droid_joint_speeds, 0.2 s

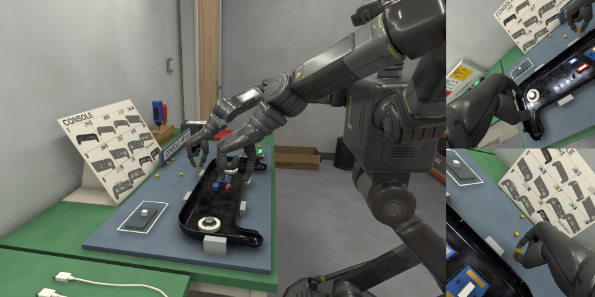R joints 95 15 -100 77 -118 57 -122, 605 10 62, 0 0 -100, 96 27 0, 2, tips 15 33 124, 16 56 126, 7 44 66, -10 42 59, -22 41 54. L joints -9 130 6 128 79 -35 65, 421 310 166, 0 0 -100, -100 1 0, 25, tips 15 -19 125, 15 -74 126, 7 -44 74, -10 -40 66, -21 -39 60. Torso joints 273. Base. Camera 339 879 428, 18 -93 -32, -98 -19 1

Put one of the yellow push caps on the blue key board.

[0.24, 0.24, 0.05, 0.87, -0.08, 0.40, 0.52, 1.00, 0.000, 0.000, 0.000, 0.000, 0.000, 0.000, 0.000, 0.000, 0.000, 0.000, 0.000, 0.000, 0.000, 0.000, 0.000, 0.00, 0.00, 0.00, 0.00, 0.00, 0.00, 0.00, 0.74, 0.000, 0.000, 0.000, 0.000, 0.000, 0.000, 0.000, 0.000, 0.000, 0.000, 0.000, 0.000, 0.000, 0.000, 0.000, 0.000, 0.000, 0.000, 0.00]
